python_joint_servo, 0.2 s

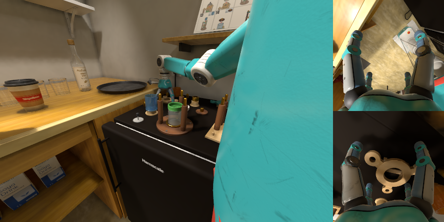R joints 39 51 1 48 41 -98 84, 480 -625 21, 0 0 -100, -26 -97 0, 126, tips 0 -72 123, 73 0 123, 0 73 123, -73 0 123. L joints 91 38 -65 87 -84 99 -22, 477 103 233, 0 0 -100, 0 -100 0, 126, tips 0 73 123, 73 0 123, 0 -73 123, -73 0 123. Torso joints 473. Base. Head -58 25. Camera 126 -78 249, 48 -77 -42, -85 -53 0
right.servo_j([0.677, 0.892, 0.024, 0.835, 0.716, -1.711, 1.463])
right.gripper.move(0.126)
right.move_thumb(0.000, -0.072, 0.123)
right.move_index(0.073, 0.000, 0.123)
right.move_middle(0.000, 0.073, 0.123)
right.move_ring(-0.073, 0.000, 0.123)
left.servo_j([1.589, 0.672, -1.134, 1.525, -1.467, 1.731, -0.379])
left.gripper.move(0.126)
left.move_thumb(0.000, 0.073, 0.123)
left.move_index(0.073, 0.000, 0.123)
left.move_middle(0.000, -0.073, 0.123)
left.move_ring(-0.073, 0.000, 0.123)
torso.move(0.473)
base.move(0.000, 0.000, 0.000)
head.move(-1.010, 0.436)

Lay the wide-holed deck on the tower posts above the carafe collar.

right.gripper.move(0.112)
right.move_thumb(0.000, -0.059, 0.123)
right.move_index(0.061, 0.000, 0.123)
right.move_middle(0.000, 0.060, 0.123)
right.move_ring(-0.060, 0.000, 0.123)
